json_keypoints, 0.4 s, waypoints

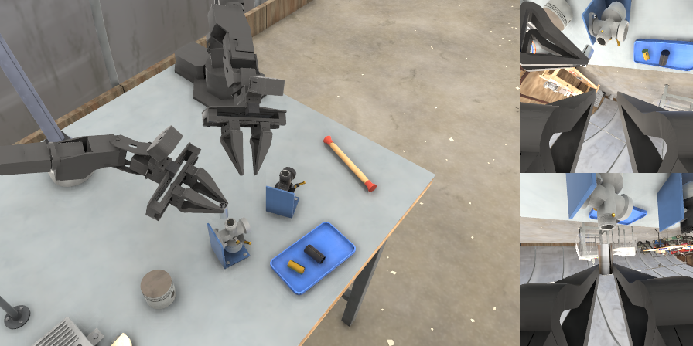R 423 85 153, 88 34 -33, -36 93 1, 15. L 431 154 195, 61 -57 -55, 45 82 -35, 25. Camera 777 -199 748, -44 49 -75, 75 66 -1
{"right": {"points": [317.7, 44.6, 192.7, 429.6, 69.2, 153.1, 417.2, 101.7, 153.5]}, "left": {"points": [357.7, 222.3, 261.7, 441.1, 172.7, 187.6, 421.0, 135.9, 203.1]}}

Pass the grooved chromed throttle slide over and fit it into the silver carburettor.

{"right": {"points": [323.8, 51.7, 179.4, 435.3, 80.4, 143.3, 426.6, 103.6, 143.4]}, "left": {"points": [415.1, 216.6, 258.2, 480.5, 178.6, 162.4, 467.8, 139.4, 179.7]}}
